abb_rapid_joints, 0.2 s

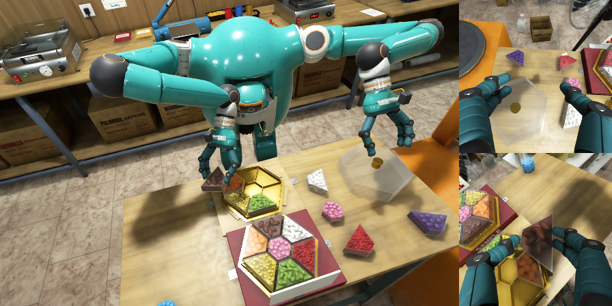R joints 116 49 -101 139 -119 94 61, 410 -142 119, 62 -26 -74, -51 -85 -13, 51, tips 0 -34 145, 12 34 147, -12 34 147. L joints 52 91 -24 139 -115 85 -16, 445 321 200, 64 12 -76, 18 -98 0, 79, tips 0 49 145, 12 -48 146, -12 -48 146. Torso joints 468. Camera 858 -94 683, -69 0 -72, 9 99 -9
T_ROB_R: MoveAbsJ [116.3,49.5,-101.3,139.3,-119.4,93.9,60.7], vmax, fine, tool0;
T_ROB_R: g_MoveTo 50.9;
T_ROB_R: Set_thumb [0.0,-33.9,145.4];
T_ROB_R: Set_index [11.5,34.0,146.9];
T_ROB_R: Set_middle [-11.5,34.0,146.6];
T_ROB_L: MoveAbsJ [52.5,91.2,-23.6,138.8,-115.3,85.0,-15.8], vmax, fine, tool0;
T_ROB_L: g_MoveTo 79.4;
T_ROB_L: Set_thumb [0.0,48.9,145.3];
T_ROB_L: Set_index [11.5,-47.6,146.3];
T_ROB_L: Set_middle [-11.5,-47.6,146.3];
Set_torso [468.0];

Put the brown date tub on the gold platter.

T_ROB_R: MoveAbsJ [120.9,31.3,-98.1,127.5,-99.2,101.1,81.4], vmax, fine, tool0;
T_ROB_R: g_MoveTo 36.2;
T_ROB_R: Set_thumb [0.0,-25.0,143.7];
T_ROB_R: Set_index [11.5,27.1,145.9];
T_ROB_R: Set_middle [-11.5,26.1,145.5];
T_ROB_L: MoveAbsJ [52.2,91.7,-23.2,139.0,-115.0,84.5,-15.7], vmax, fine, tool0;
T_ROB_L: g_MoveTo 79.8;
T_ROB_L: Set_thumb [0.0,49.2,145.2];
T_ROB_L: Set_index [11.5,-47.7,146.3];
T_ROB_L: Set_middle [-11.5,-47.7,146.3];
